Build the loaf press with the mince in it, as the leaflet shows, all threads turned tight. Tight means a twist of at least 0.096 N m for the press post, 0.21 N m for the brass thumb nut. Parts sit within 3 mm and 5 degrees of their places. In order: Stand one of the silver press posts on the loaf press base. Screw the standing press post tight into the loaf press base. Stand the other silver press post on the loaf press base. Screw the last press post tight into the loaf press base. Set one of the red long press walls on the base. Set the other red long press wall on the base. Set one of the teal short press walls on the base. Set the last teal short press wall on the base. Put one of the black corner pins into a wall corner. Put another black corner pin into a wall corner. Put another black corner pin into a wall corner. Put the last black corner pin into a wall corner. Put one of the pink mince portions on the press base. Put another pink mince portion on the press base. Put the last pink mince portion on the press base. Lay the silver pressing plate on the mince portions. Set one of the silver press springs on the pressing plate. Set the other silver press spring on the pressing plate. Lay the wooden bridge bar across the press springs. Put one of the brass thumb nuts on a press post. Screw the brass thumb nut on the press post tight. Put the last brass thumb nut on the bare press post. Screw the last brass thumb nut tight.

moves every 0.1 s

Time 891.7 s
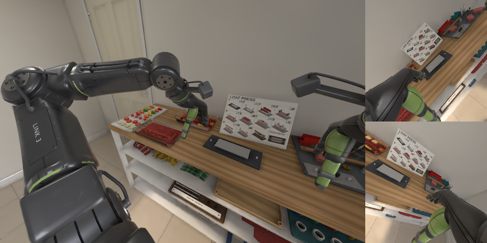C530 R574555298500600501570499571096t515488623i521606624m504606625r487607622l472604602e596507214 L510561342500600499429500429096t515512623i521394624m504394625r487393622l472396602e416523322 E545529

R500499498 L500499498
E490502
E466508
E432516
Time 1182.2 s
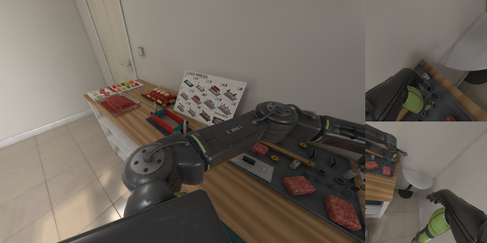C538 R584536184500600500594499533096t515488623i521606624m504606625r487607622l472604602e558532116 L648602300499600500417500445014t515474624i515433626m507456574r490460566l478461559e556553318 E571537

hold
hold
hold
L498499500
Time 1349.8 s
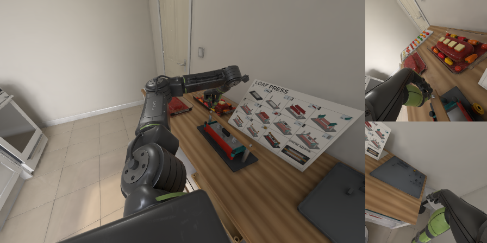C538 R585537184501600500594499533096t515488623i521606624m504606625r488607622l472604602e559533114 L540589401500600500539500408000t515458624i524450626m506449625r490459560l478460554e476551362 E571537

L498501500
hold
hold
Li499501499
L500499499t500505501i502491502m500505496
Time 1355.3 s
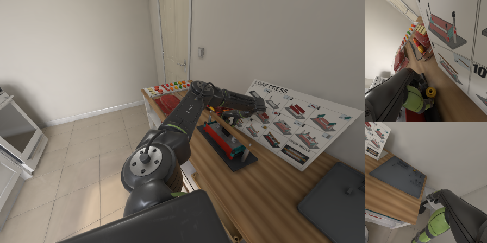C538 R585537184501600500594499533096t515488623i521606624m504606625r488607622l472604602e558533115 L565620394478597491540500408013t515473625i516434626m506457575r490459566l478461560e513553358 E571537

Lt500497499i500504499l501500499
Lt500492497i501509497m500500498r500500498l501500498
Lt501487496i502514495m500500497r500500497l501500497
Lt501485496i502514496m500500497
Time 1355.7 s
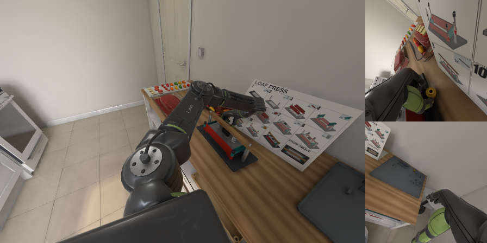C538 R585537184501600500594499533096t515488623i521606624m504606625r488607622l472604602e558533115 L565620394478597491540500408011t515472624i516436625m506457573r490459564l479461559e513553358 E571537

Lt501485496m500500497r500500497l501500497
Lm500500497r500500497
Li502514496m500500497l501500497
Lm500500497r500500497
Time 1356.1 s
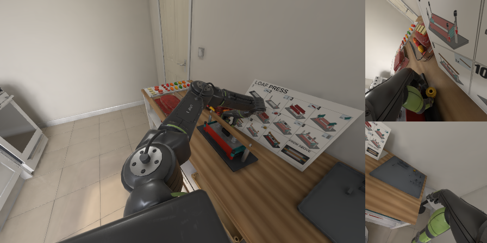C538 R585537184501600500594499533096t515488623i521606624m504606625r488607622l472604602e559533115 L565620394478597490540500408010t515472624i516436626m507457569r490459561l479461556e513553358 E571537

hold
Lm500500497r500499497l500500498
hold
Lt502486496m500500497r500499498l500500498
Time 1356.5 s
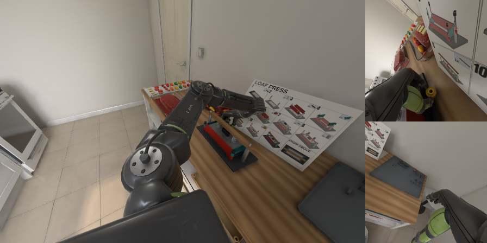C538 R585537184501600500594499533096t515488623i521606624m504606625r488607622l472604602e558533115 L565620394478597490540500408010t515472624i516436626m507457566r490459558l479461554e513553358 E571537

hold
Lm500499498r499499498l500499498
hold
hold
hold
Lm500499499r500499500l500499499
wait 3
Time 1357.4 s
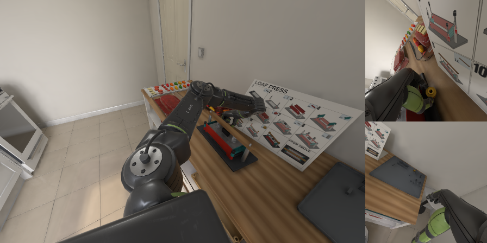C538 R585537184501600500594499533096t515488623i521606624m504606625r488607622l472604602e558533115 L565620393479597490540500408011t515472624i516436626m507455563r490457556l477459551e513553358 E571537

hold
hold
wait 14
L499502500500500500500t501492498i500508498
L499499500499500501500t500499500i500501500
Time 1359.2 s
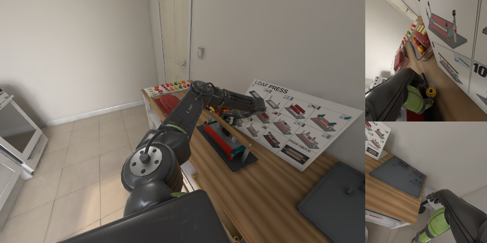C538 R585537184501600500594499533096t515488623i521606624m504606625r488607622l472604602e558533115 L565620393478597490540500408011t515472624i516435626m507455562r490457556l477459551e513553358 E571537

L500498500497502503500t500502500i500498500
L501498500495504505500t500504500i501496500
L502500500495504505500t500506500i500493500m500501502r500501502l500501501
L501502500496503504500t500506500m500502507r500502503l501501503
